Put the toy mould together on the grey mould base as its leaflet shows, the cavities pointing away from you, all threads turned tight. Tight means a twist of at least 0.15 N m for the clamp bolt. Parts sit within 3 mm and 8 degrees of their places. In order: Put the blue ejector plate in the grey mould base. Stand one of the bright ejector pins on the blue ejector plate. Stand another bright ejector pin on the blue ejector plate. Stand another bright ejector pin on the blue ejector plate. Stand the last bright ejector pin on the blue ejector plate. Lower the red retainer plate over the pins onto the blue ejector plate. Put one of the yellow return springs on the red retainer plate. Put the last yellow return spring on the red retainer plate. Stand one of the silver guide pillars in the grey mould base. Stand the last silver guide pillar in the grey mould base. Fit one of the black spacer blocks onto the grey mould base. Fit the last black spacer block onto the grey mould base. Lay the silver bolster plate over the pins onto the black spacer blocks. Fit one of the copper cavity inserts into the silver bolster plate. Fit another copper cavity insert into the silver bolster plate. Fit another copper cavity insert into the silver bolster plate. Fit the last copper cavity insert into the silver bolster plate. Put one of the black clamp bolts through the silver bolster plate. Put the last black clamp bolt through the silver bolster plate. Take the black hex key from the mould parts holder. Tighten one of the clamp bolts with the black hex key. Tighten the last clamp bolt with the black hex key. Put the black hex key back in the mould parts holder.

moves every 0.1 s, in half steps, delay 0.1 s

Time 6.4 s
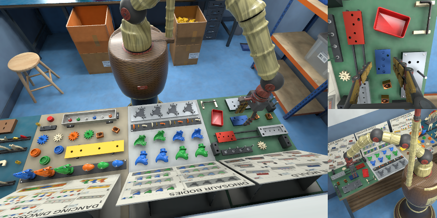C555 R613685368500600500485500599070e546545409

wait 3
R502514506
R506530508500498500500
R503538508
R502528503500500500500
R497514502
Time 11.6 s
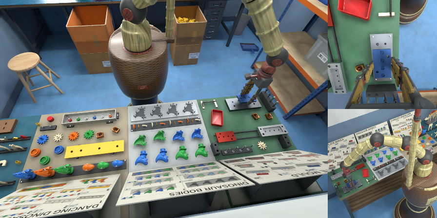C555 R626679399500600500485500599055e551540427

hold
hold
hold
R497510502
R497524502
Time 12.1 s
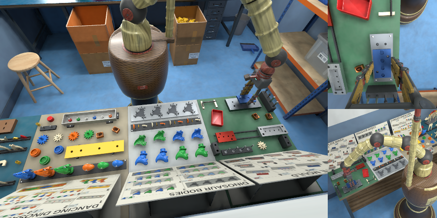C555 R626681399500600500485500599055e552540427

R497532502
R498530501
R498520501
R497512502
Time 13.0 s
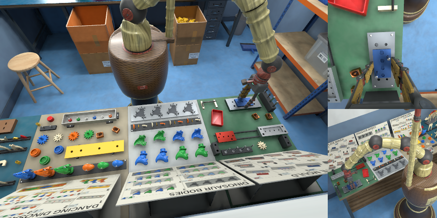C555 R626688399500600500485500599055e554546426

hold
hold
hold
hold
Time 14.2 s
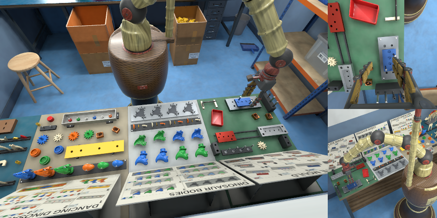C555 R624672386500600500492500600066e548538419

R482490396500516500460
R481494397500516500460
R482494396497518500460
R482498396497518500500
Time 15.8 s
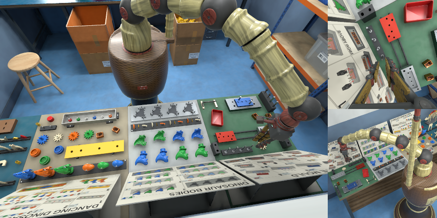C555 R615672326500600500524500597020e542559390

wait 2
R497512502
R497528502502502499500
R497538502
R498530501
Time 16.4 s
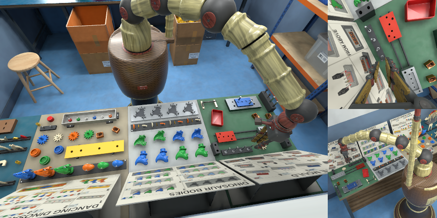C555 R615677326500600501524499597020e543563389

R497524502
R495520504
R497510502
hold
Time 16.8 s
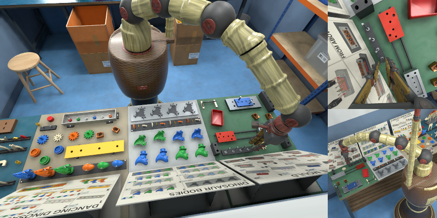C555 R615682326500600501524499597020e543566389

R497496502
R497496502500500500480
hold
hold
hold
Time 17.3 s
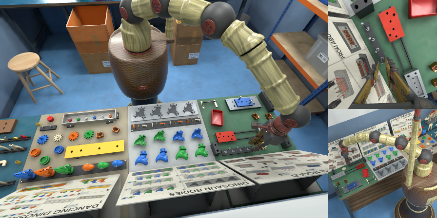C555 R615682326500600501524499597017e544566388

hold
hold
hold
hold
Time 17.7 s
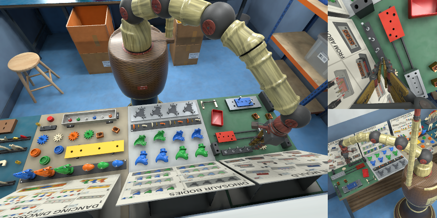C555 R615682326500600501524499597005e544566388

hold
hold
hold
hold
R498478514499498498500
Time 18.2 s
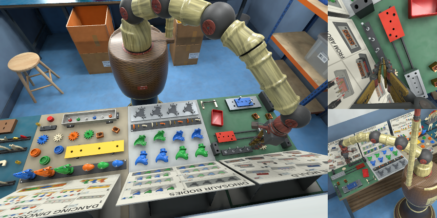C555 R615682326500600501524499597004e543566388

R499462528500496500500
R501454562503492500500
R498464588506486501500
R502474606506484498500
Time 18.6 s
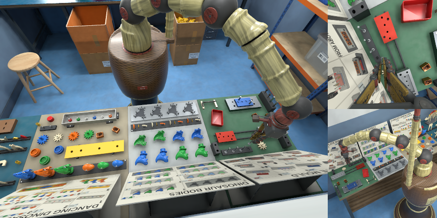C555 R616676336501600501519498598004e543555394

R501480609507482500500
R502484610507482500500
R502486610507482500500
R502486610508482501500
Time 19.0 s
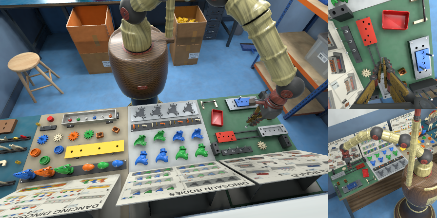C555 R617673359501600505506495600004e544544405

R502486610508484501500
R501488612508482501500
R502490610507482500500
R502494606507484500500
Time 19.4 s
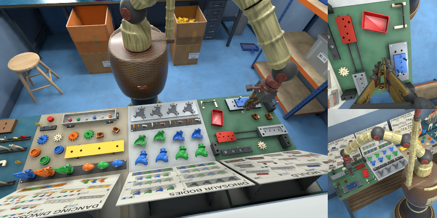C555 R617671381499600510494490599004e545537415

R502498593507486500500
R500506567506490501500
R497514537506494501500
R498510514
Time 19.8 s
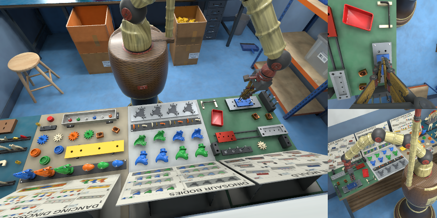C555 R618674396498599514486486598004e546536421

R498502504
R498494501499500498500
hold
hold
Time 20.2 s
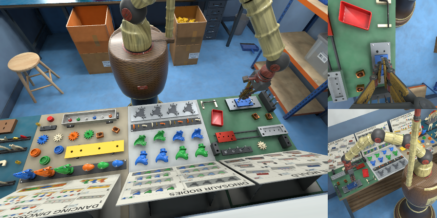C555 R618674396499599514486486598004e546536421

hold
hold
hold
hold
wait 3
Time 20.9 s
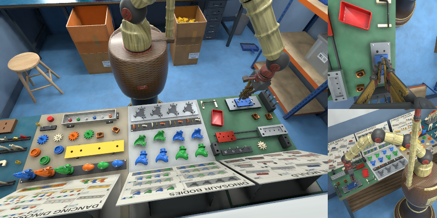C555 R618674396499599514486486598004e546536421

hold
R497504502500500503500
R497512502
R497514502
R496508501
R496502501493500498500
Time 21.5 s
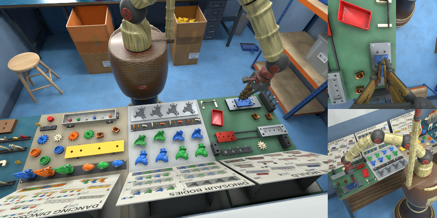C555 R618677396497599514486486598004e548538420

R497500502486500498500
R497500510480498497500
R497500512479498498500
R497498510486500498500
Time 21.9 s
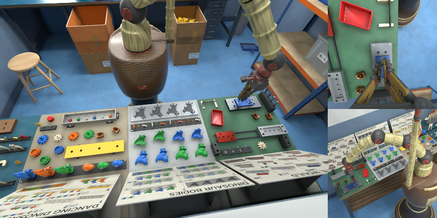C555 R618677397499600504485496599004e547536425

hold
hold
R497498500500500500500
hold
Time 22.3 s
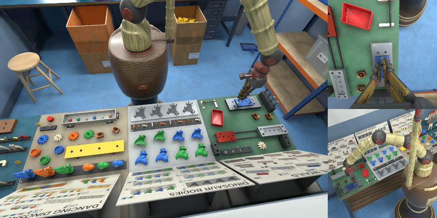C555 R618677398499600500486500599004e547535426

hold
R497498502500500500510
R497498502500500500508
hold
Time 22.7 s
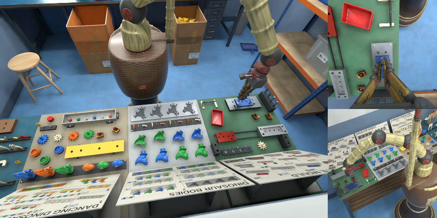C555 R618677398499600500486500599004e547535426

hold
hold
hold
R498490501
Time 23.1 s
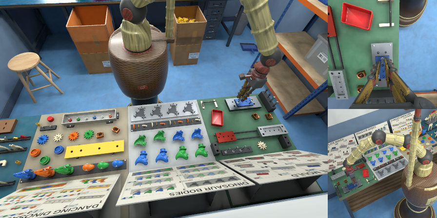C555 R618678398499600500485500599014e547535426

R498472501
R498454494
R491452462500506500500
R482464426500512500500
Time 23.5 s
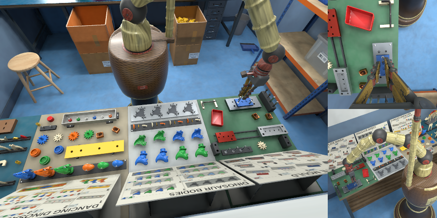C555 R617671395499600499487500599014e545532426

R481480397500516500500
R479492388500518500500
R481500387500518500500
R479500388499518498506
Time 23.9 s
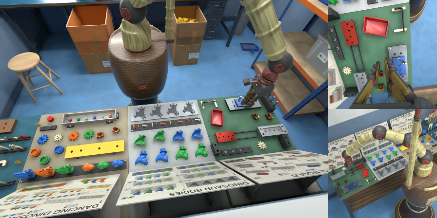C555 R614669372499600500499500600014e542535414

R478502390499518498500
R476502388497518500500
R476502388497518500500
R478504387497518500500
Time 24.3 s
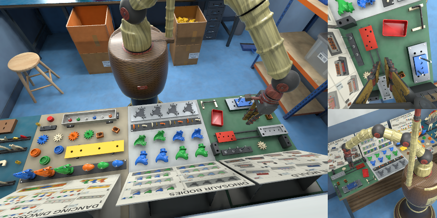C555 R609670349500600500512500599017e540542401

R479502391499516498500
R480502400500514500500
R484500422497512500500
R489500448497510500500
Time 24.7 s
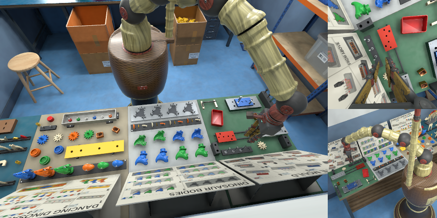C555 R606672328500600501522499597020e538551391

R493498478
hold
hold
hold
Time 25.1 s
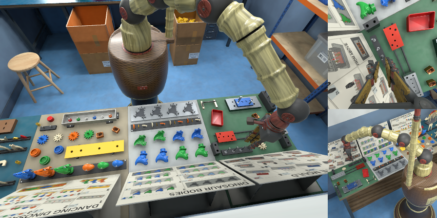C555 R605672325500600500525500597020e537553389

hold
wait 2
R497512500
R497528500
R496536501
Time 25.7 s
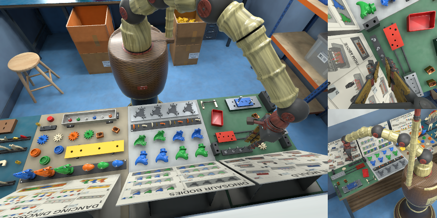C555 R605674324500600500524500597020e538555388

R497530502
R497524502
R496520505
R497510502
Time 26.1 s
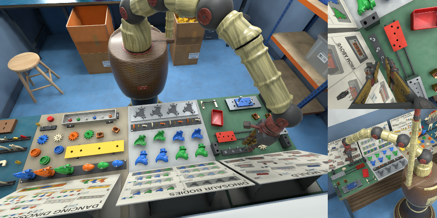C555 R605681324500600500524500597020e539559388

hold
R498496501
R497496502500500500480
hold
hold
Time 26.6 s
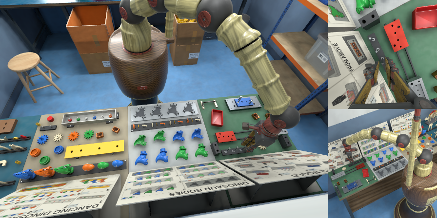C555 R605682324500600500524500597020e539560387

hold
hold
hold
hold
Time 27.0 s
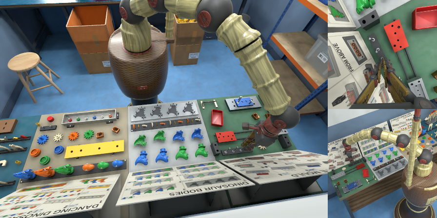C555 R605682324500600500524500597005e539560387

hold
hold
hold
hold
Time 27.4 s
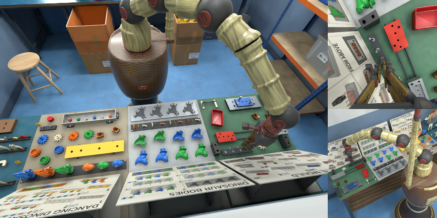C555 R605682324500600500524500597004e539560387

hold
R499472506
R502450516500498497500
R513440550502492499500
R518456588504486499500
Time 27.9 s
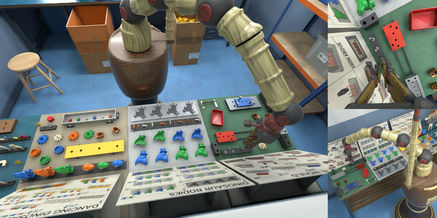C555 R606675328501600500522499597004e538553390

R525470611506482501500
R528480614507482500500
R528488614507482500500
R528492614509482498500
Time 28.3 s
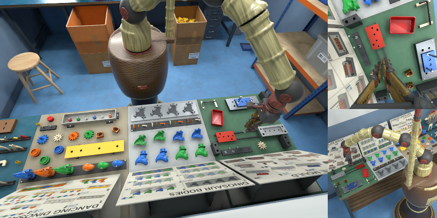C555 R612671351501600504510496599004e541543401

R527494617510482500500
R526494618508482501500
R527494617507482500500
R527496617507482500500
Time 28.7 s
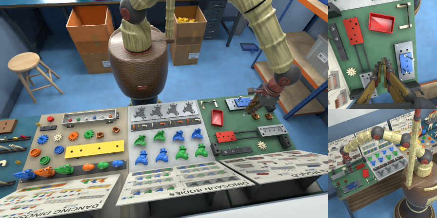C555 R618671375500600509497491600004e545539412

R526498613507484500500
R524502602507484500500
R517510572506488501500
R509516543504494499500
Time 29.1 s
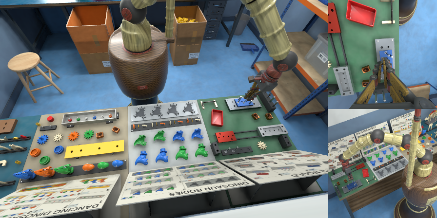C555 R624672395498599512486488598004e549539421

R500512517
hold
R497496502500500500500
hold
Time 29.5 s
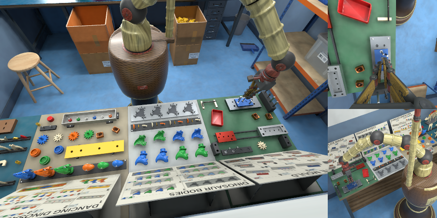C555 R624674397498599514485486598004e549539421

hold
hold
hold
hold
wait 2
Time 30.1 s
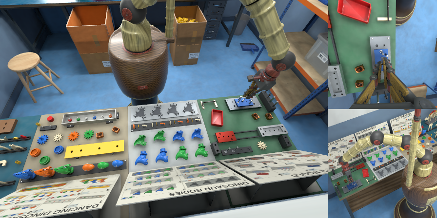C555 R624674397498599513485486598004e549540422

R498504501
R497510500498500501500
R497512500
R498506501
R498502501494500499500
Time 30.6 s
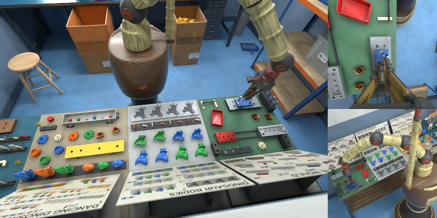C555 R624676397497599513486487598004e550542421

R497498502489500498500
R496498508480500497500
R496500511478500497500
R497498510483498498500
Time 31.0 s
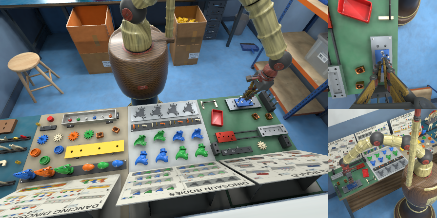C555 R624677398499600504486496599004e550539426

R498498504
R497498500500500500500
hold
R497498500500500500510
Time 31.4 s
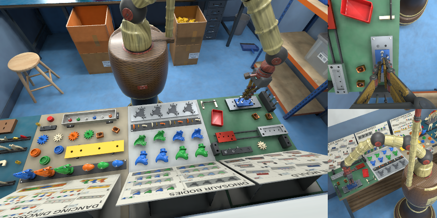C555 R624677399499600500485500599004e550538427

R498498501500500500508
hold
hold
hold
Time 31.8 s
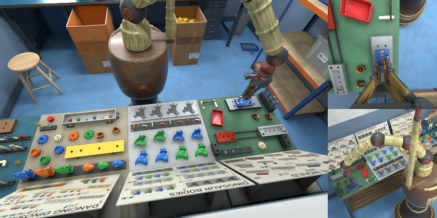C555 R624678398499600500485500599013e550539427

hold
R497490502
R497474502
R495454496
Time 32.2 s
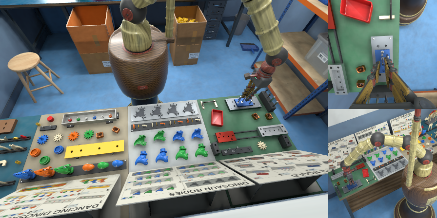C555 R624677399499600500485500599014e550538427

R487446472499504498500
R475454444500510500500
R465472416500514500500
R462486401500514500500
